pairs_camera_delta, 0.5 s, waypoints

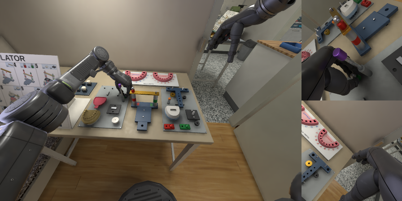R 260 -182 381, -4 69 72, -20 -71 67, 96, tips 15 -12 123, 21 106 124, 4 106 125, -13 107 122, -28 104 102. L -144 -35 574, -4 71 70, -99 -13 8, 4, tips 16 -35 124, 24 -54 125, 6 -55 126, -9 -40 59, -21 -40 53. Base. Camera 1248, 4 -69 -72

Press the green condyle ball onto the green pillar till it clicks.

R: position x=+0 y=+0 z=+0 rotation rx=+0.1 ry=+0.0 rz=+0.0 | L: position x=+5 y=-50 z=-53 rotation rx=+0.1 ry=-3.0 rz=-3.1 grip=-4 thumb thumb_x=+0 thumb_y=-11 thumb_z=-3 index index_x=-1 index_y=+5 index_z=-2 middle middle_x=-1 middle_y=+7 middle_z=-4 ring ring_x=-1 ring_y=-2 ring_z=-2 little little_x=+0 little_y=-1 little_z=-2
